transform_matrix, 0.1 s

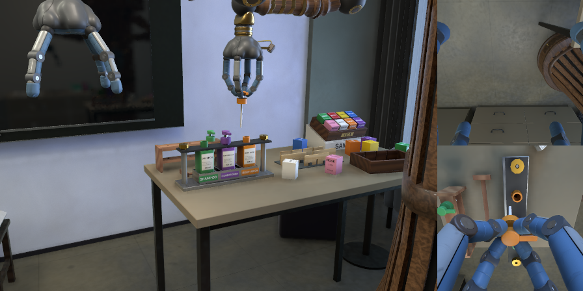R 503 -310 302, 1 0 -100, -12 99 -1, 20, tips 0 -19 178, 19 0 179, 0 21 178, -20 0 179. L 650 265 360, 0 0 -100, 13 -99 0, 195, tips 0 110 179, 110 0 179, 0 -110 179, -110 0 179. Base. Camera -4 834 418, 45 -86 -24, -89 -46 0
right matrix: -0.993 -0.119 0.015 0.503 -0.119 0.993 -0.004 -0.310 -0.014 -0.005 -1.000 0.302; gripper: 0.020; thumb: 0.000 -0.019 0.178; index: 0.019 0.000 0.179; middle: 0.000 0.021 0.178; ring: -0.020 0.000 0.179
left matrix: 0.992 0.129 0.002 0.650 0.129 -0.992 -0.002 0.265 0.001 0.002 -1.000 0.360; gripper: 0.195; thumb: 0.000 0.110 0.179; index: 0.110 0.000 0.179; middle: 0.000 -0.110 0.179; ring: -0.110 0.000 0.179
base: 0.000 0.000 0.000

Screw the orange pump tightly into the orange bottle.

right matrix: -0.994 -0.110 0.005 0.485 -0.110 0.994 -0.004 -0.308 -0.004 -0.005 -1.000 0.287; gripper: 0.005; thumb: 0.000 -0.004 0.170; index: -0.003 0.000 0.166; middle: 0.000 0.000 0.166; ring: 0.002 0.000 0.166
left matrix: 0.992 0.129 0.002 0.650 0.129 -0.992 -0.002 0.265 0.002 0.003 -1.000 0.360
